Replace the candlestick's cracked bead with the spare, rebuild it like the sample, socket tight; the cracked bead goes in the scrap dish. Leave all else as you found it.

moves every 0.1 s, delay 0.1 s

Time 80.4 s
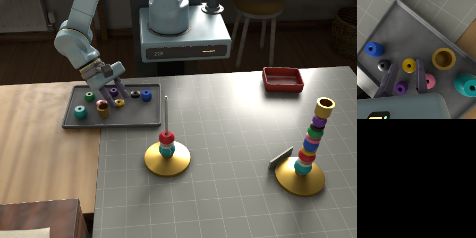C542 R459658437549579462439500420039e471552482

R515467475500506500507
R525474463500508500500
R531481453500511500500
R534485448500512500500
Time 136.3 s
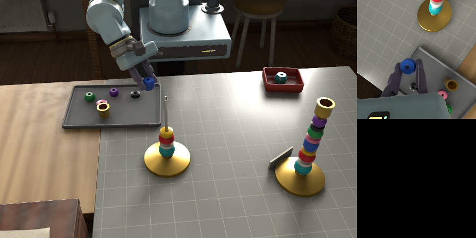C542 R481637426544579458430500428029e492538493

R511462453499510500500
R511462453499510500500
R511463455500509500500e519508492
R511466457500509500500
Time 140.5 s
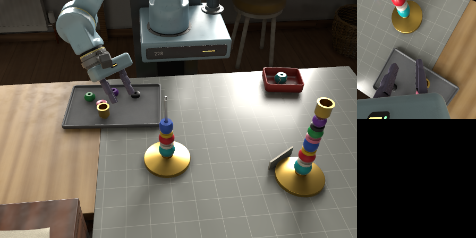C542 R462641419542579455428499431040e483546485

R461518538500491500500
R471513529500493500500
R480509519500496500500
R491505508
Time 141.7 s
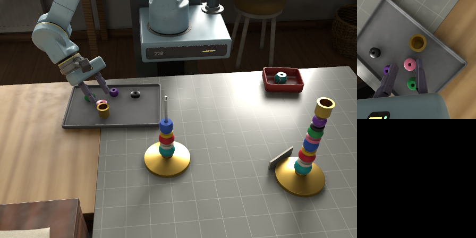C542 R446656435549579463440500420040e465553482

R501507502
R501501502
hold
hold
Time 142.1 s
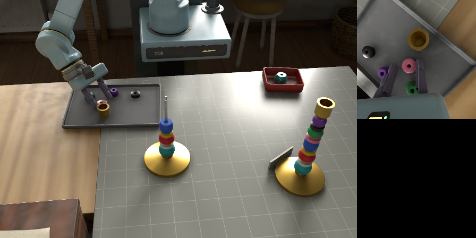C542 R447660436549579463440500420040e465555481

R500500500500500500460
hold
hold
hold
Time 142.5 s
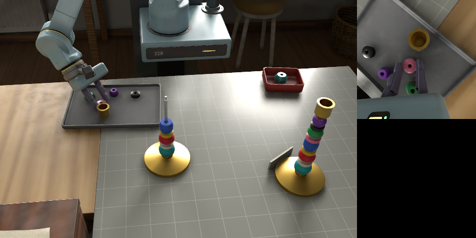C542 R447660436549579463440500420028e465555481

hold
hold
hold
hold
R500490500
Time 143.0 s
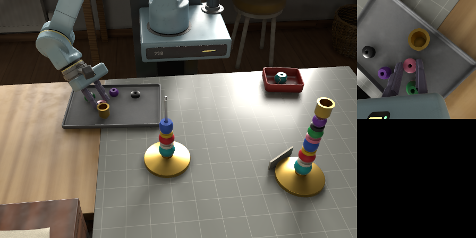C542 R447660436549579463440500420028e465555481

R502478497500501500500
R512466489500503500500
R523459478500505500500
R532458469500507500500
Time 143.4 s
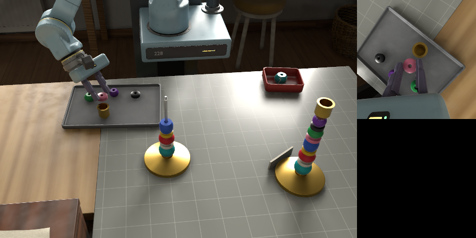C542 R450649432548579461437500422028e469550484

R536461464500508500500
R539463461500509500500
R539464461500510500500
R538464462500509500500
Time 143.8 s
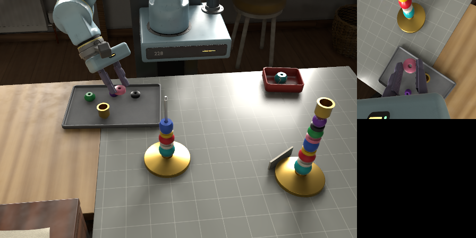C542 R466632417542579456428500431028e484542488

R539463462500509500500
R538464462500509500500
R536467465499509500500
R528475473499507500500
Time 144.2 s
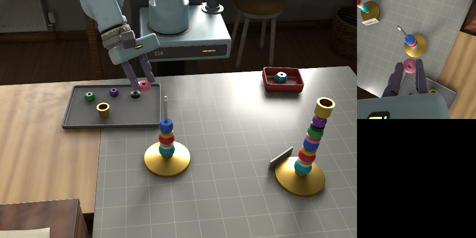C542 R482616400536579451419501441028e498540489

R518483483500504500500
R507492491500502500500
hold
hold
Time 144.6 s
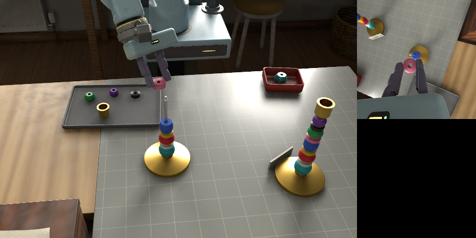C542 R489610393533579449416500446028e505541489

hold
R504500495
R507500489
R508501488
R507502491499501499500
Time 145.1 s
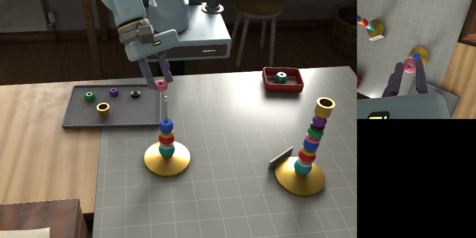C542 R490610391533579449416500446028e505543487

R504504495
R502505497500500500500
R500507499
R500511500
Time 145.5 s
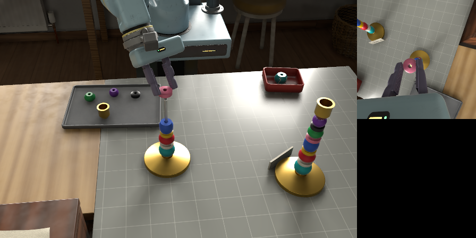C542 R492611388533579448416500446028e506545485

R500521500
R500531500
R499536500e502513488
R499532500
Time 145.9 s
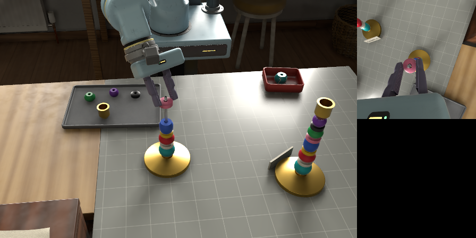C542 R492620388533579448416500446028e506547483

R499523500
R499511500500500500511
hold
R500501500
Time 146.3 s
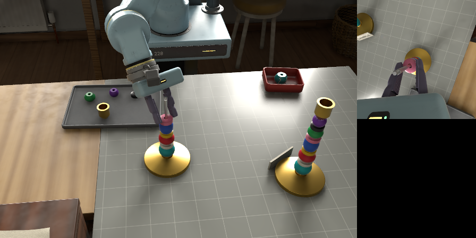C542 R492630388533579448416500446029e506551479

hold
hold
hold
R496492504
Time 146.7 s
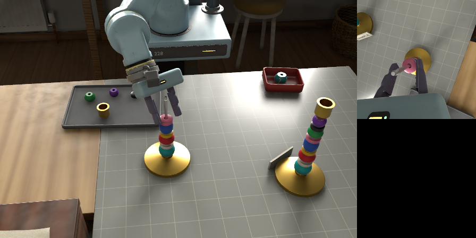C542 R492631388533579448416500446039e506551479

R490485509
R481483519500499500500
R474488527500497500503
R466501535500494500500
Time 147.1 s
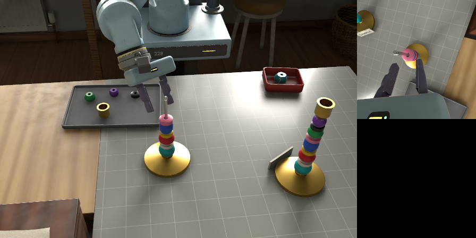C542 R487625394534579449416500445039e504547483

R460515538500492500500
R457522539500492500500
R457522539500492500500
R457523539501492500500
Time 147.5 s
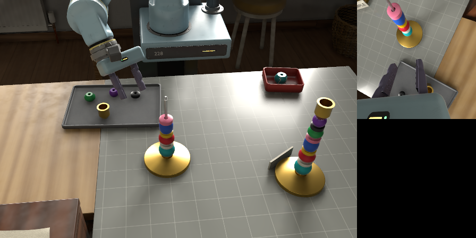C542 R469631411539579452423499436042e491543487

R456523539501492500500
R457522539500492500500
R456522540500492500500
R457522538500492500500
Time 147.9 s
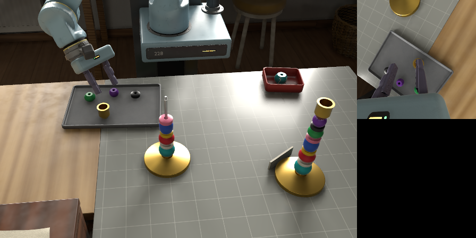C542 R450641428544579457431499427042e476544488

R461520535500493500500
R470515528501494500500
R481510517501496500500
R492505507
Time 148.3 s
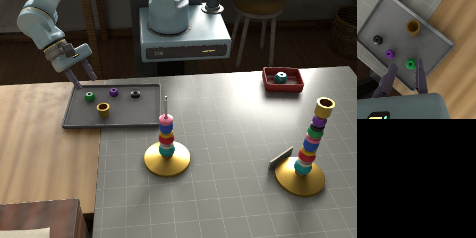C542 R436648442549579462439500421042e461549489

R497502503500500500500
hold
hold
R505509496
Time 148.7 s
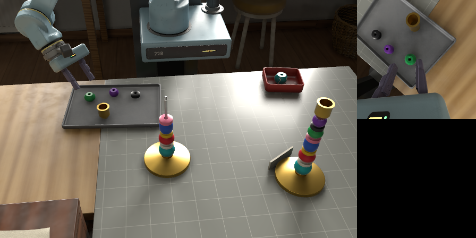C542 R434649444549579462439500421042e458550489

R510519494
R509524496
R504521500
R501514501
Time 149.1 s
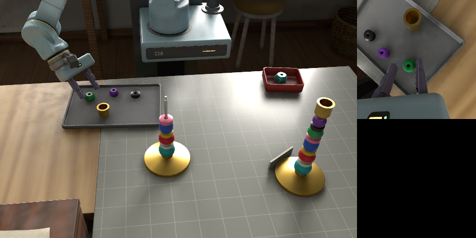C542 R437657442549579463439500421042e458553486

R501507501
R501502501
hold
hold
R500500500500500500460
